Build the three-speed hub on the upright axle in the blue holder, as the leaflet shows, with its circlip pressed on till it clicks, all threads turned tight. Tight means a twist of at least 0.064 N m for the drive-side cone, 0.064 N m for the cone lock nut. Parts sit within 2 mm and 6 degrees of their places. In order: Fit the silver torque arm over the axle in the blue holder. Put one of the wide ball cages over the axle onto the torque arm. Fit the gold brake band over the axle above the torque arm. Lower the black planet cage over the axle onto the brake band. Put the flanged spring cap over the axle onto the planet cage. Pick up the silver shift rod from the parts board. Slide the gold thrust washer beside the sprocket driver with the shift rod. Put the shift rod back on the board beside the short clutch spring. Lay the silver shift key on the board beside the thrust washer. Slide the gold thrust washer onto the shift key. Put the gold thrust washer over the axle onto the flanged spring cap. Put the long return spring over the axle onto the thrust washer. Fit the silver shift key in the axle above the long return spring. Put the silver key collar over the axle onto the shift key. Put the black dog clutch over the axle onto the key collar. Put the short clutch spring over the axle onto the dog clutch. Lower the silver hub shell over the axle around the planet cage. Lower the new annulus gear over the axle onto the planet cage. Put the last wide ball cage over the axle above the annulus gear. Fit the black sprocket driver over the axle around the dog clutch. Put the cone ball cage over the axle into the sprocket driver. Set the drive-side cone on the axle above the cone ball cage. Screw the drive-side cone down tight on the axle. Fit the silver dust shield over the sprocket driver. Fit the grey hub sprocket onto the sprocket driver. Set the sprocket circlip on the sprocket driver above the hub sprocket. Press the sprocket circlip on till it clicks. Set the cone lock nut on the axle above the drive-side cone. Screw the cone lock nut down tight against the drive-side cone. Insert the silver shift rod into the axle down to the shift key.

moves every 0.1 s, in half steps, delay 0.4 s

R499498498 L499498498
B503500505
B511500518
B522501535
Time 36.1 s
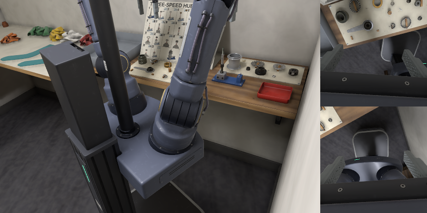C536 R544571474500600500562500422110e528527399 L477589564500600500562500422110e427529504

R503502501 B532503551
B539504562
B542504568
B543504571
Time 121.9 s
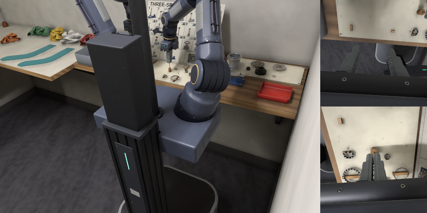C536 R497650558491599505551500586002e538549499 L459625561500600500586500449050e419529504

R501510497
R501504497
hold
hold
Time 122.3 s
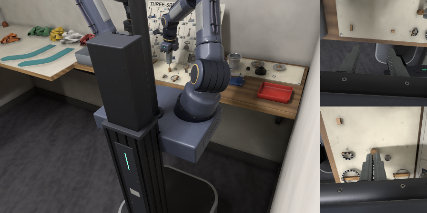C536 R497652558491599506551500586002e538549500 L459625561500600500586500449050e419529504

R501498497500500500512
hold
hold
hold
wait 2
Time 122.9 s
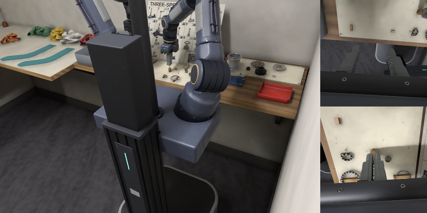C536 R497654558491599505551500586002e537550501 L459625561500600500586500449050e419529504

hold
hold
hold
R508494494500502500500
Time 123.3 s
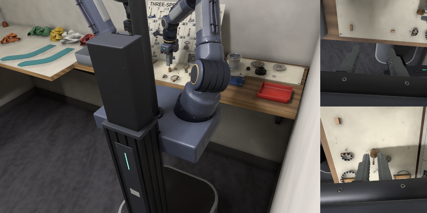C536 R497654558491599505551500586014e537550501 L459625561500600500586500449050e419529504

R520488490500502500514
R537478484500504500500 L509502495501496502500
R553470477499506498500 L519506493501492502465
R571460468499510498500 L536512491500488500500
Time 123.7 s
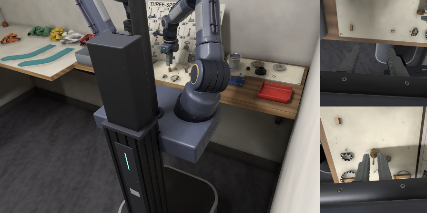C536 R498653558491599505552500586014e538550501 L459625561500600500586499449050e419529504

R585450464499512498500 L550516488500482500500
R594444459499514498500 L568524483500474500500
R598444459499512498500 L580530482502468499500
R595444458499512498500 L587534481501466497500
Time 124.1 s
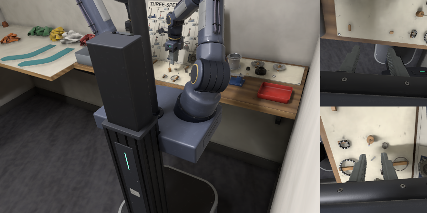C536 R506649555492600505554500584028e542547497 L461626561500600500588500452050e420529505

R595444458498512496500 L590534479499466498500
R597442457496514497500 L592534478500464500500
R599444456496514497500 L593534480502464499500
R599444456497514499500 L588538480501464497500
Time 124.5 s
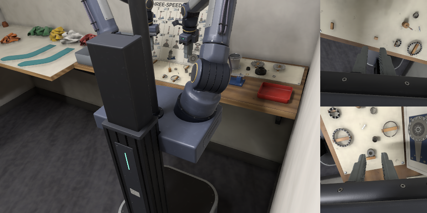C536 R525638547493600506562500579028e552539484 L475631558500600500595500469015e425530513

R597444457499512498500 L582542481499466498500
R596450460498512496500 L566548484500472500500
R600456458496512497500 L554554488502478499500
R601466455496514497500 L536556491501486497500e555524533
